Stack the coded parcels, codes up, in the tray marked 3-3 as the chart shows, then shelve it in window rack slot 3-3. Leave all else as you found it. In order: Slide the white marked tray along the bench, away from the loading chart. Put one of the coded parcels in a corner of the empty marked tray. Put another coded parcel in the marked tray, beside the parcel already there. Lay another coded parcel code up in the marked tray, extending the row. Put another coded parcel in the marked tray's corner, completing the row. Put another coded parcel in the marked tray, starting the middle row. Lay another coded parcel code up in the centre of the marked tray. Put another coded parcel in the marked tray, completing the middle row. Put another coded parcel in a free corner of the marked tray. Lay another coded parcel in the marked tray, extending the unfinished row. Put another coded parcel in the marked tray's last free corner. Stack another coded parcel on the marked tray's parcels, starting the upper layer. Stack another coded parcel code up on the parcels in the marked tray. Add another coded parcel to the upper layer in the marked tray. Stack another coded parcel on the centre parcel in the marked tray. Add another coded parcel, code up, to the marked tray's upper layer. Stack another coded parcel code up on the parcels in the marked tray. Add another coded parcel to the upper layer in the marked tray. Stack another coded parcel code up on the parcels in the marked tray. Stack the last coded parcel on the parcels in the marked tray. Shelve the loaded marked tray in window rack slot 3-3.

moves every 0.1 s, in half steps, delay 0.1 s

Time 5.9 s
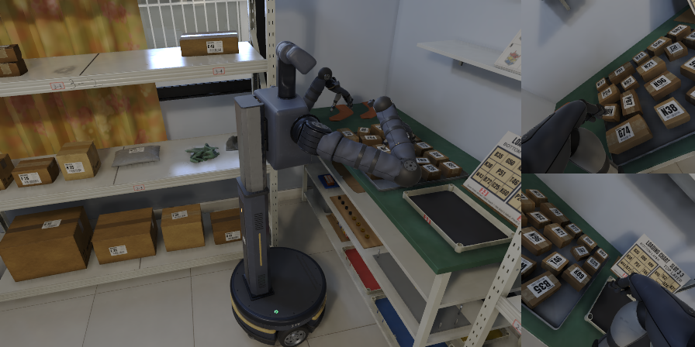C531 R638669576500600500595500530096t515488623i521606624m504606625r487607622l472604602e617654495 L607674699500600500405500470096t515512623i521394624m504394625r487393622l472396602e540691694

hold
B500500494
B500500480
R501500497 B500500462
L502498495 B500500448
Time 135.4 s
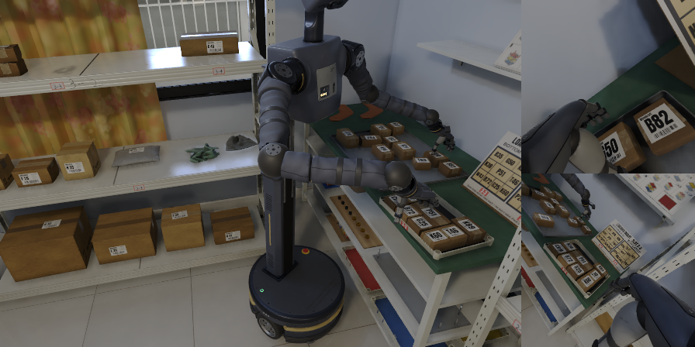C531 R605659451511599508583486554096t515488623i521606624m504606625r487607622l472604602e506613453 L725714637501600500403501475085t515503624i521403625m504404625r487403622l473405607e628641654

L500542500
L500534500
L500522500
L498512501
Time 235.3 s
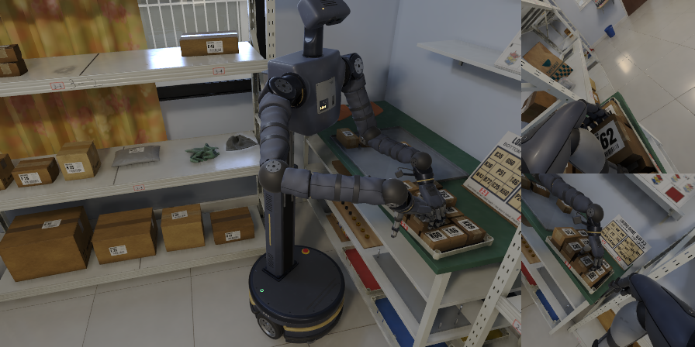C531 R605672451511599508583486554096t515488623i521606624m504606625r487607622l472604602e505626453 L648713505500600500477500597080t516504624i521410625m504409626r487410622l473408608e620671604

L500500500503500501500l500497499
L502496499508500502500l500498499
L502492496516500505500t500499500
L503488494522498506500t500496500e528482461
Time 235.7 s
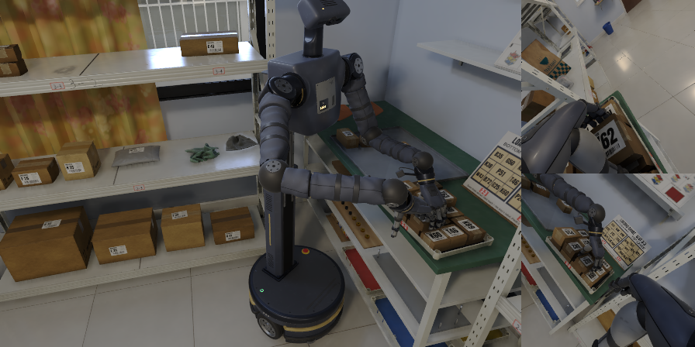C531 R605672451511599508583486554096t515488623i521606624m504606625r487607622l472604602e505626453 L649712505498600506477494597083t515504624i521406625m504406626r487406622l473407608e622670601

L505486493525498507500e539474459
L506488494524498505500e536474461
L503490498521498504500t499495500i500505500m500504499r500504500l499504501e528476468
L499494503t499494500i500506500r500505500e517486486
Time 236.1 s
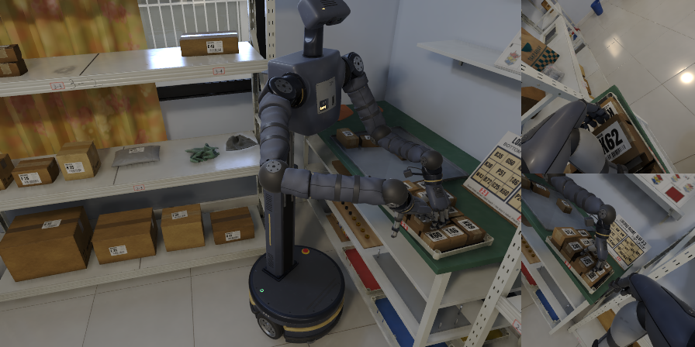C531 R605672451511599508583486554096t515488623i521606624m504606625r487607622l472604602e505626453 L649709504494597524476476594078t516500624i521407625m504407625r487407622l473409608e629665593

L499498507503500501500t499494500i500506500m500505500
L499500510t500498500i500501500m500501500r500505500
L498500508t500494500i500503500m500502500
L498500508t501489500i500506500m500503500
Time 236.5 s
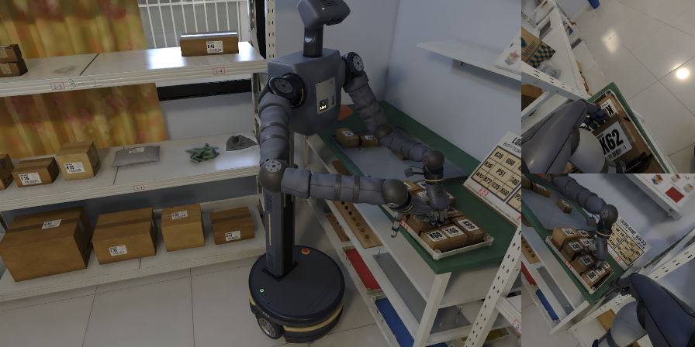C531 R605672451511599508583486554096t515488623i521606624m504606625r487607622l472604602e505626453 L649709506493597525476474594068t515494624i521412625m504411625r487413622l473415610e630664594

L498498508t501487500i500508500m500504500l499496499
L499494503t500494500i500504500m500502500l499495499
L501492497t500504500i500498500m501500500r500499500l500496499
L501492497t499510500i500494500m500498500r500498500l500497499
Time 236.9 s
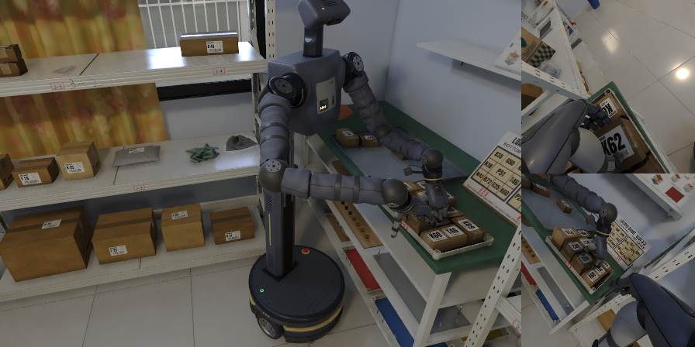C531 R605672451511599508583486554096t515488623i521606624m504606625r487607622l472604602e505626453 L649708506493597525476474594054t515485624i521418625m504414625r487414622l472412609e630665594

Lt500510500
Lt500506500
hold
L500496500
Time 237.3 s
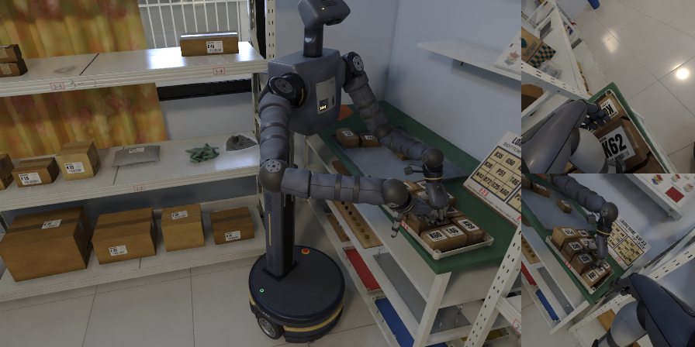C531 R605672451511599508583486554096t515488623i521606624m504606625r487607622l472604602e505626453 L649708506493597525476474594066t515494624i521413625m504412625r487412622l473410609e630665594

L502476503
L502456512500498500500
L504452544499490498500
L507460577499484498500
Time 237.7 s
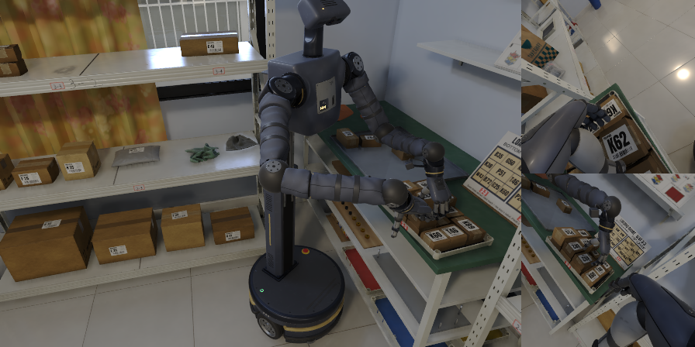C531 R605672451511599508583486554096t515488623i521606624m504606625r487607622l472604602e505626453 L650700510493597524473475593067t515494624i521413625m504412625r487412622l473410609e632664598

L511472600499480498500
L513484608498478497500t500504500i500496500m500496500r500496500l500497499
L511492609498478497500t500509500i500491500m500491500r500491500l500492497
L508494608499478498500
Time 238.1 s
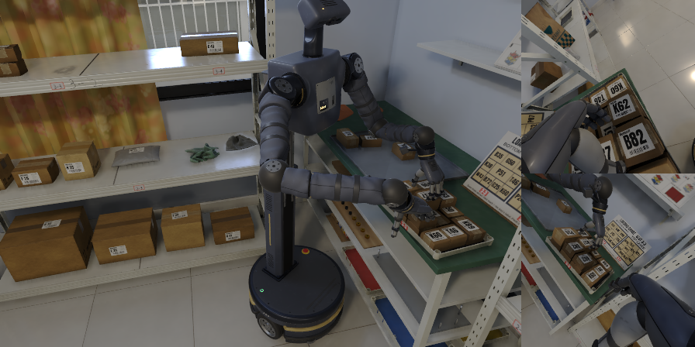C531 R605672451511599508583486554096t515488623i521606624m504606625r487607622l472604602e505626453 L652696533492598521457478588074t515498624i521409625m504408625r487408622l472407608e630666619

L506496607501478497500
L504496608500478496500
L502498609498476497500
L500498610499476498500
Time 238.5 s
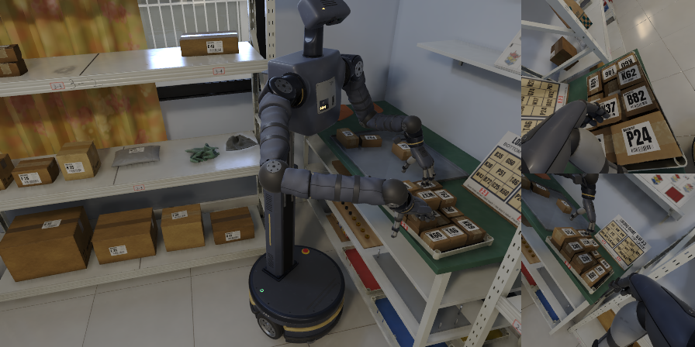C531 R605672451511599508583486554096t515488623i521606624m504606625r487607622l472604602e505626453 L653695554492598518444480580085t515503624i521404625m504404625r487403622l472403606e626664637

L500498610499478498500e452464601
L499500608500478496500
L495502609500478496500
L492502608500478496500
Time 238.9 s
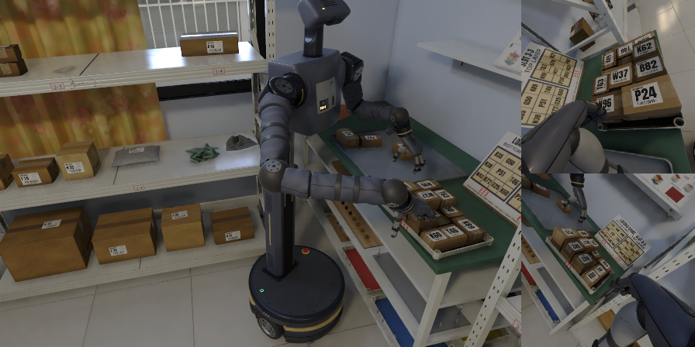C531 R605672451511599508583486554096t515488623i521606624m504606625r487607622l472604602e505626453 L653694582491599514429484568085t515503624i521404625m504403625r487403622l472403606e611653666

L490504609499478498500
L490504609499478498500
L489504610500476496500
L486504609500476496500e376464524
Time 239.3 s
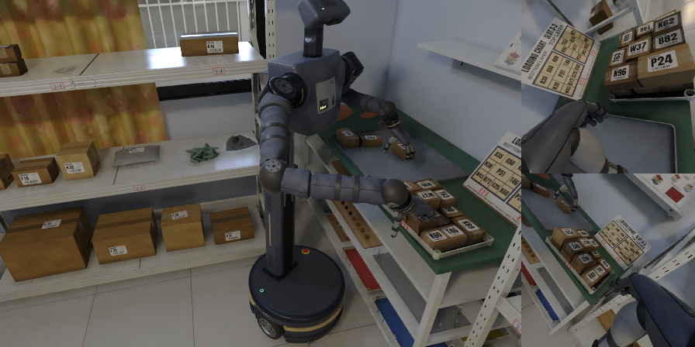C531 R605672451511599508583486554096t515488623i521606624m504606625r487607622l472604602e505626453 L651695606491599511417487555085t515503624i521404625m504403625r487403622l472403606e590640680

L483506608498478497500e362484496
L483506608498478497500e362496472
L481506608501476497500e374504456
L480508606501476497500e397494460
